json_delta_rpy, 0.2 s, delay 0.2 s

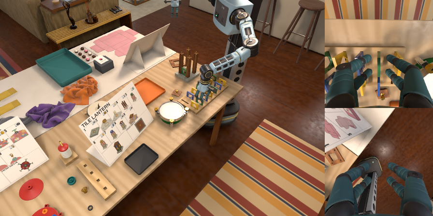R 379 -319 275, 1 0 -100, -31 -95 0, 36, tips 19 -26 131, 19 26 131, -19 26 131, -19 -25 131. L 441 530 85, 0 0 -100, 86 51 0, 31, tips 19 23 131, 19 -24 131, -19 -23 131, -19 23 131. Base. Camera 979 1539 1157, -17 -67 -72, -97 26 -1

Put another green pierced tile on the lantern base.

{"left": {"position": {"x": 0.3, "y": 0.0, "z": -1.0}}}
